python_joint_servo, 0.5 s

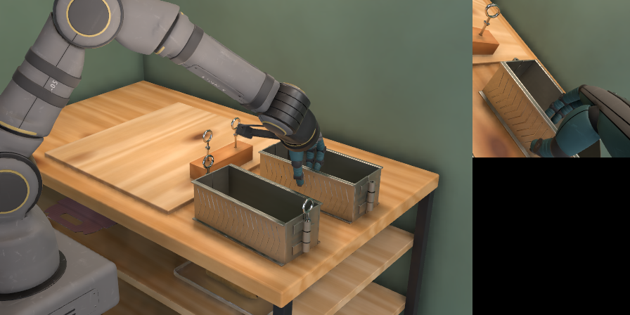R joints 24 26 -14 101 69 41 -96, 524 -198 65, 15 6 -99, 97 18 16, 35, tips 13 15 105, 18 63 105, 3 63 105. Torso joints 499. Base. Camera -359 -805 600, 68 59 -43, 66 -75 0
arm.servo_j([0.424, 0.456, -0.238, 1.763, 1.213, 0.715, -1.675])
arm.gripper.move(0.035)
arm.move_thumb(0.013, 0.015, 0.105)
arm.move_index(0.018, 0.063, 0.105)
arm.move_middle(0.003, 0.063, 0.105)
torso.move(0.499)
base.move(0.000, 0.000, 0.000)

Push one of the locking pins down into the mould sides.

arm.servo_j([0.197, 0.340, -0.342, 1.743, 0.974, 0.493, -1.077])
arm.move_middle(0.003, 0.062, 0.105)
